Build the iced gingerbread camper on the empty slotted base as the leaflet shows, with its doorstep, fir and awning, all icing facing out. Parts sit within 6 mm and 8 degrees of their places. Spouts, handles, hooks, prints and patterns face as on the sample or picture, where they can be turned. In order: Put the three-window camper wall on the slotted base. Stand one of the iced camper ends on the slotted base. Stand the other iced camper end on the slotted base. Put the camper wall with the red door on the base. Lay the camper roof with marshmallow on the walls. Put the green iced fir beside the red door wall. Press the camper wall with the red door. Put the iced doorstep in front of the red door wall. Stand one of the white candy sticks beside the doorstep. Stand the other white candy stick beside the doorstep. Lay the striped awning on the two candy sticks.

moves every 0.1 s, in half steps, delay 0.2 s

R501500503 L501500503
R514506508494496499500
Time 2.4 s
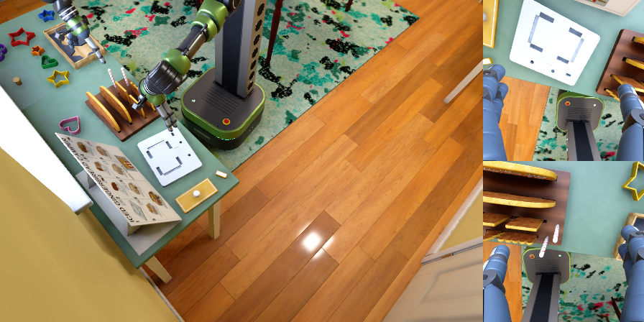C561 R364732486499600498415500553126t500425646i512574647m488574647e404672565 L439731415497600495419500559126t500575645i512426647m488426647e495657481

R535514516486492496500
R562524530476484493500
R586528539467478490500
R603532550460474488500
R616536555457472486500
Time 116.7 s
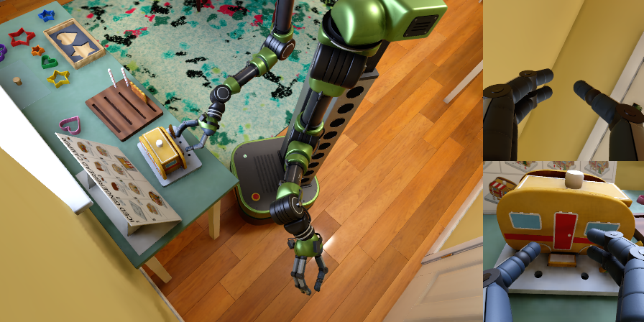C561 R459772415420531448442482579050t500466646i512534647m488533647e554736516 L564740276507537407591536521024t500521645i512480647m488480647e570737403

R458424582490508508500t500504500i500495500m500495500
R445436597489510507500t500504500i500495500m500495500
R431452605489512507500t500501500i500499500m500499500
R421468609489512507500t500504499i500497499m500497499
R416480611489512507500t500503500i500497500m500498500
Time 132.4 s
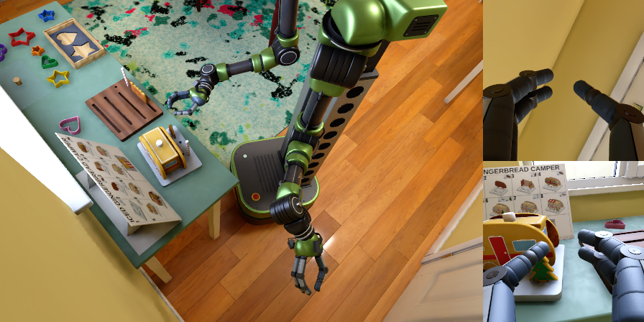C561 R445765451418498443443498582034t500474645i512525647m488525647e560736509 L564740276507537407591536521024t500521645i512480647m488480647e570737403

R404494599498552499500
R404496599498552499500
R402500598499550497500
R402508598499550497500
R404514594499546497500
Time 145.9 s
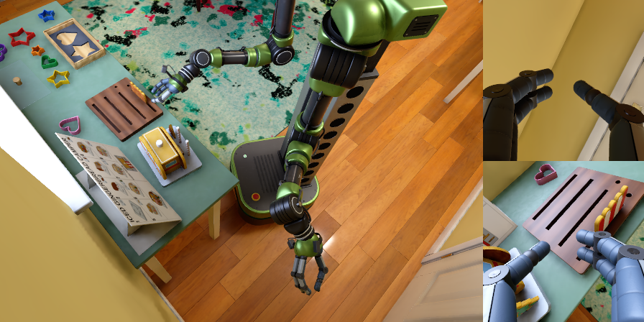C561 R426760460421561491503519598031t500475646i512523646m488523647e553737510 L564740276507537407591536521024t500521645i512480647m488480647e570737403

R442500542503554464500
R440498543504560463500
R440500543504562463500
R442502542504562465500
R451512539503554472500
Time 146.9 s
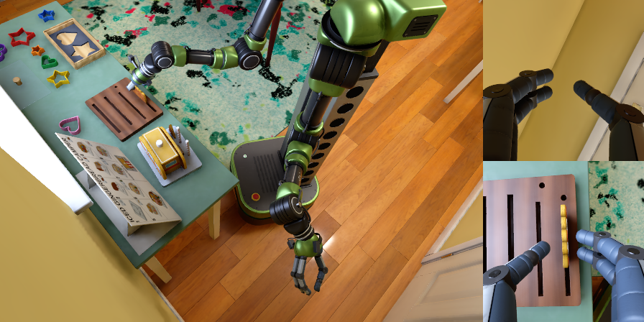C561 R406764477463586534568500573031t500475646i512523646m488523647e519733498 L564740276507537407591536521024t500521645i512480647m488480647e570737403

hold
hold
R498516503t500506499i500495500m500495500
R495532509
R493546512t500506500m500495500
R491548511t500505500i500495500m500495500
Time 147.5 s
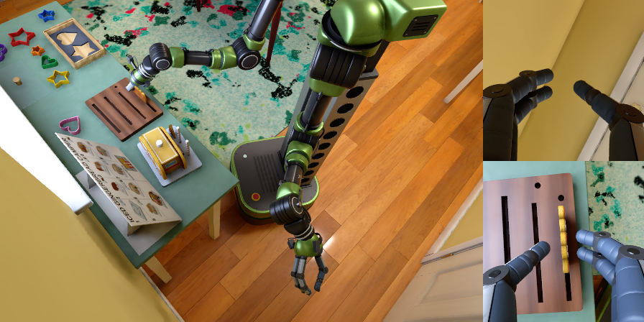C561 R405766477465587535570499571030t500476646i512523646m488523647e518733498 L564740276507537407591536521024t500521645i512480647m488480647e570737403

R492540509t500505500i500495500m500495500
R496532507t500505500m500495500
Rt500505500i500495500m500495500
Rt500505500i500495500m500495500
Rt500505500i500495500m500495500
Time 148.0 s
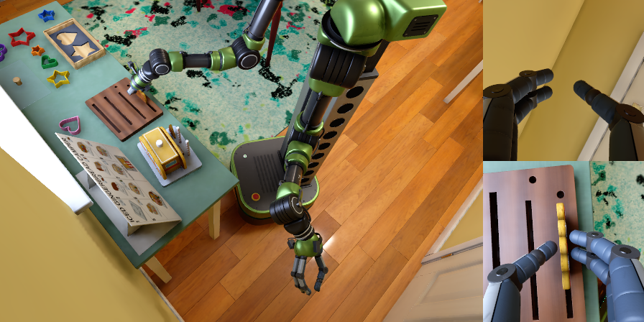C561 R403775479465587535570499571013t500485645i512515646m488515647e518733498 L564740276507537407591536521024t500521645i512480647m488480647e570737403

Rt500505500i500495500m500495500
Rt500501500i500499500m500499500
Rt500505497i500497498m500496498
R501496503t500509496i500494497m500493497
R501490503t500511494i500492496m500491496
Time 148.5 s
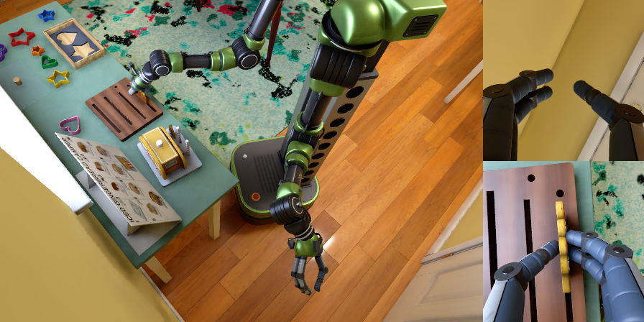C561 R404776479465587535570499571005t500489646i512511647m488511647e518733498 L564740276507537407591536521024t500521645i512480647m488480647e570737403

R502480501t500510495
R502472501i500491497
R502466501
R500466500
R500476500
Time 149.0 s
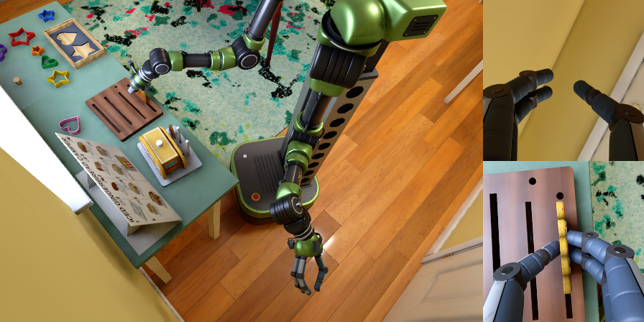C561 R404773479465587535570499571003t500490645i512511646m488510647e518733498 L564740276507537407591536521024t500521645i512480647m488480647e570737403

hold
R502494501
hold
hold
hold
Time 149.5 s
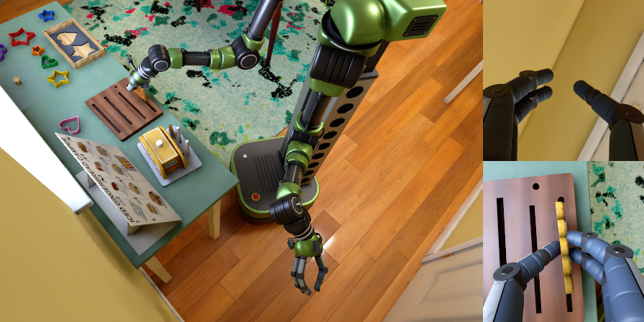C561 R403770479465587535570499571003t500490645i512510647m488510647e517733498 L564740276507537407591536521024t500521645i512480647m488480647e570737403

R509478493506490506500
R516460484512480512500
R529454471523464520500
R541460462529454526500
R550470455534446532500
R553474450538442534500
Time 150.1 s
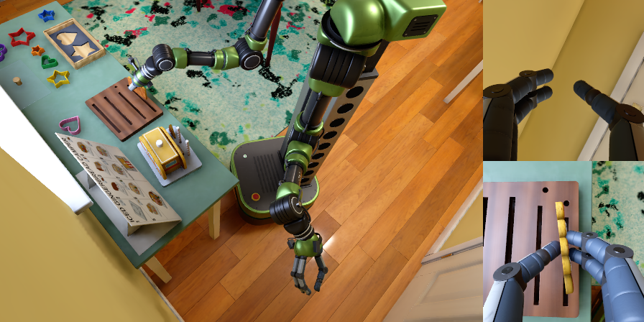C561 R406764476455581537561498579003t500490645i512510647m488510647e520734498 L564740276507537407591536521024t500521645i512480647m488480647e570737403

R556478449540440535500
R556480449540440535500
R558480449541440536500
R559480447540440538500
R558480446540440538500
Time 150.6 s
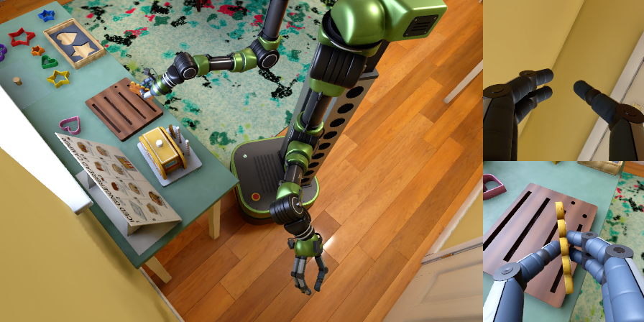C561 R415759466425558531527485595003t500490645i512510647m488510647e537737503 L564740276507537407591536521024t500521645i512480647m488480647e570737403

R558482446540440538500
R559482444543442537500
R561482443542442539500
R562482442542442539500
R562482442541442541500
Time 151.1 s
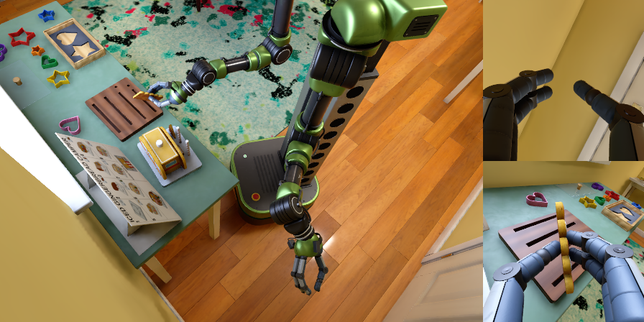C561 R426755454405530508495460592003t500490645i512510647m488510647e551737511 L564740276507537407591536521024t500521645i512480647m488480647e570737403

R564484443541444541500
R567486442541444541500t500509497i500491496m500491496
R567486442541444541500
R568486440540442542500
R565488441540442542500
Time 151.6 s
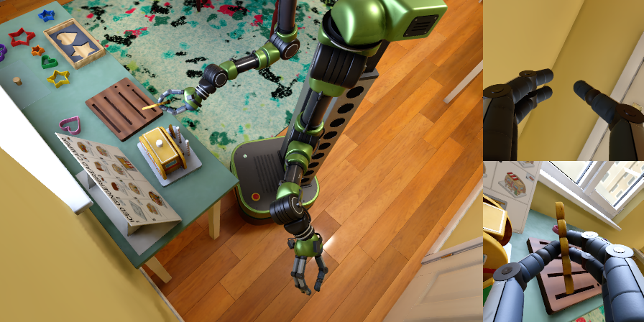C561 R439751442403506475478433571003t500490645i512510646m488510646e559735517 L564740276507537407591536521024t500521645i512480647m488480647e570737403

R564490440540442542500
R556492440540442542500
R551498442539442544500
R540504445538442546500
R533512448536444545500
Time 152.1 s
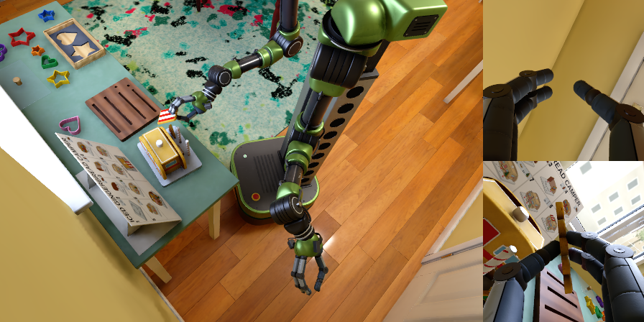C561 R451749429421492440479411540003t500490645i512510646m488510646e562734520 L564740276507537407591536521024t500521645i512480647m488480647e570737403

R523522453534448541500
R519532460530454536500
R512540472523464528500
R508544482516476521500
R505534491509486512500
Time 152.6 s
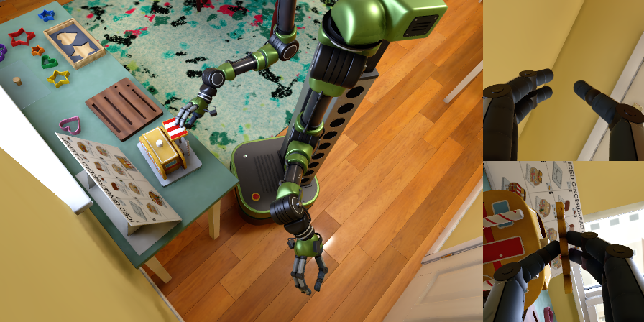C561 R457753419450491414496401513003t500490645i512510646m488510646e558736516 L564740276507537407591536521024t500521645i512480647m488480647e570737403

hold
hold
hold
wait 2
R499502502503500499500
R499506502
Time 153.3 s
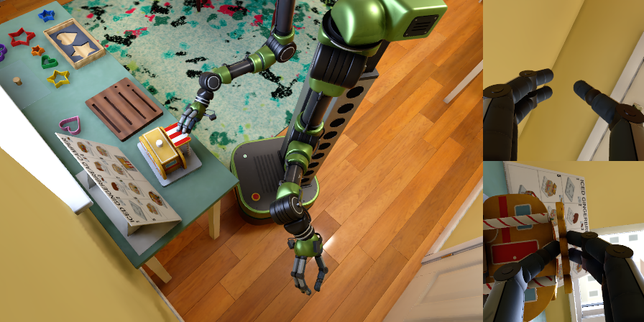C561 R458758417458493410503400507003t500490645i512510646m488510646e555736514 L564740276507537407591536521024t500521645i512480647m488480647e570737403

R499508502
R502508501502500501500
R502508501
R502508501
hold
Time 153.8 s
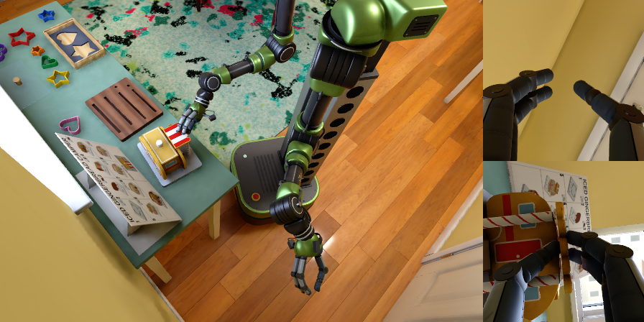C561 R458760417458494410503400505003t500490645i512510646m488510646e555736513 L564740276507537407591536521024t500521645i512480647m488480647e570737403

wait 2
Rt500507497i500493497m500494497
Rt500502499i500498499m500498499
Rt500499500i500501500m500501500
Rt500498500i500502500m500502500
Rt500497500i500503500m500503500
Rt500496500i500504500m500504500
Rt500491500i500508500m500508500
Ri500506500m500506500
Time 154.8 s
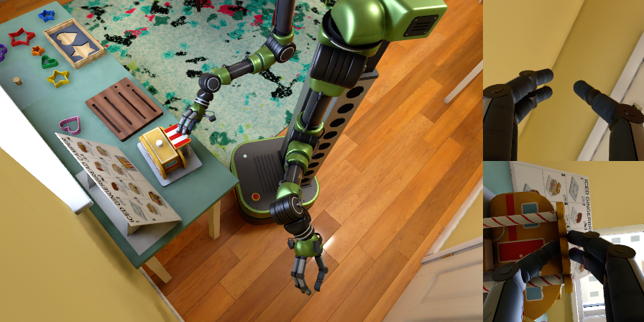C561 R458761417458494410503400505008t500488645i512513647m488513647e555736513 L564740276507537407591536521024t500521645i512480647m488480647e570737403

hold
Rm500502500
Ri500501500
hold
R502500504
R508500514
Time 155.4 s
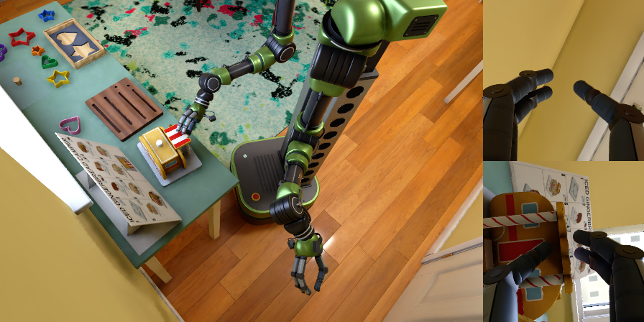C561 R458761417458494410503400505024t500479645i512520647m488520647e555736513 L564740276507537407591536521024t500521645i512480647m488480647e570737403

R515502530
R525502552
R534502572
R541490587
R545478597
R542458590
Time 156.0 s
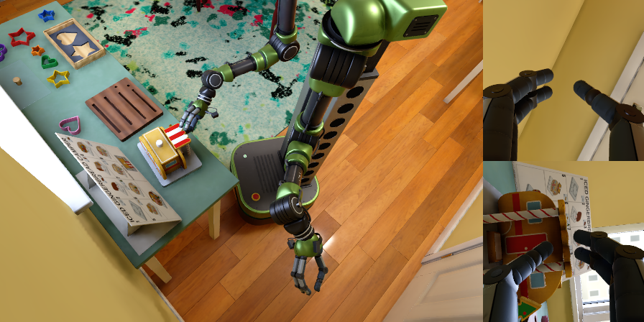C561 R461761423458494410503400505024t500479645i512520647m488520647e560735515 L564740276507537407591536521024t500521645i512480647m488480647e570737403

R536444577
R527442556
R520452540
R513470524
R506484513
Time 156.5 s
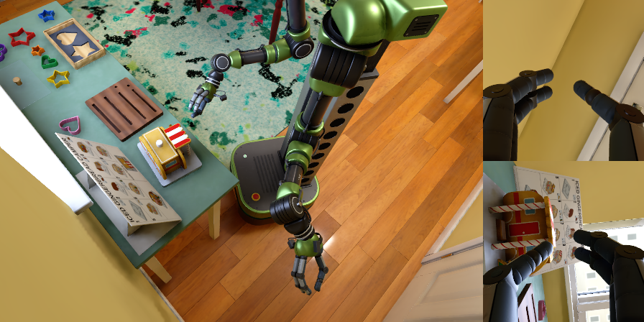C561 R468754440458494410503400505024t500479645i512520647m488520647e575731516 L564740276507536407591536521024t500521645i512480647m488480647e570737403

hold
hold
hold
hold
hold
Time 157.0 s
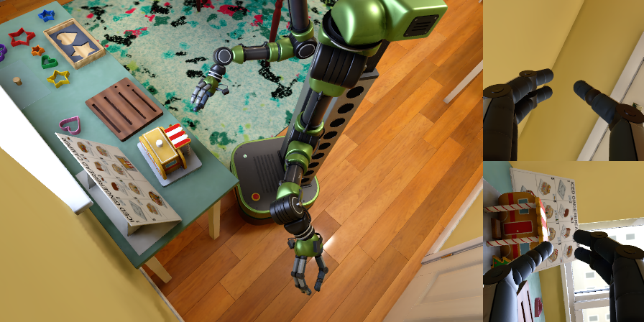C561 R470750442458494410503400505024t500479645i512520647m488520647e577730515 L564740276507537407591536521024t500521645i512480647m488480647e570737403

hold
hold
hold
hold
hold
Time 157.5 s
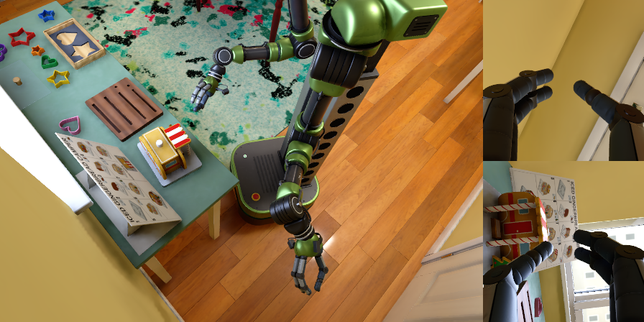C561 R470750442458494410503400505024t500479645i512520647m488520647e577730515 L564740276507537407591536521024t500521645i512480647m488480647e570737403

done
